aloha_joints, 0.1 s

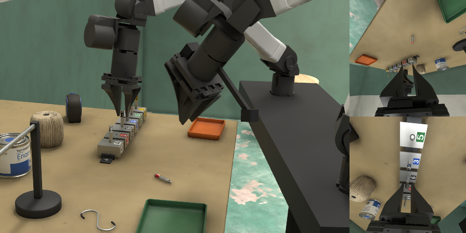R joints 31 54 49 67 83 -48, 496 -53 70, 9 20 -98, -98 19 -5, 18. L joints 16 -12 129 28 72 -24, 355 178 139, 44 -44 -78, 71 70 0, 24. Camera 419 1121 461, -4 -95 -32, -100 2 4
[0.283, -0.202, 2.246, 0.488, 1.263, -0.412, 0.32, 0.537, 0.942, 0.858, 1.162, 1.444, -0.839, 0.24]

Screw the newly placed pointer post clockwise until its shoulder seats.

[0.283, -0.202, 2.246, 0.488, 1.263, -0.412, 0.32, 0.544, 0.941, 0.867, 1.214, 1.410, -1.274, 0.24]
